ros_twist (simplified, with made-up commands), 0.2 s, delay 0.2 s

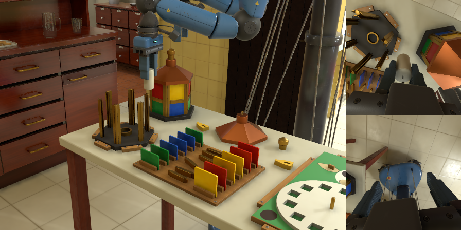R 449 -105 205, 0 0 -100, 0 -100 0, 94. L 409 388 176, 0 0 -100, -26 -97 0, 31. Base. Camera -33 1514 526, 28 -88 -38, -95 -31 1

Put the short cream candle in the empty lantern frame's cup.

right_twist: {linear: {x: 0.000, y: 0.000, z: 0.000}, angular: {x: 0.00, y: 0.00, z: 0.00}}
right_gripper: {position: 0.094}
left_twist: {linear: {x: 0.067, y: 0.194, z: 0.033}, angular: {x: 0.02, y: 0.00, z: -0.02}}
left_gripper: {position: 0.000}
cmd_vel: {linear: {x: 0.000, y: 0.000}, angular: {z: 0.00}}
